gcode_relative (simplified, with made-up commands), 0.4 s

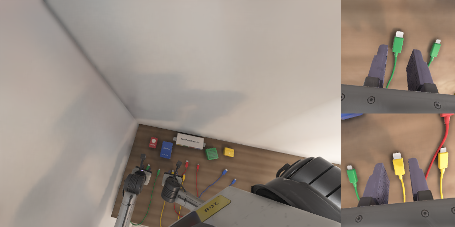R 159 -13 43, 24 -20 -95, -65 -76 0, 31. L 257 111 59, 21 -23 -95, -74 -68 0, 31. Base. Head -29 69. Camera 209 -27 896, 32 -17 -93, -48 -88 0

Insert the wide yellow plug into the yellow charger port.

T1 G91 G1 X-2.9 Y2.2 Z-4.9 A0.0 B0.1 C-0.8 S31.1
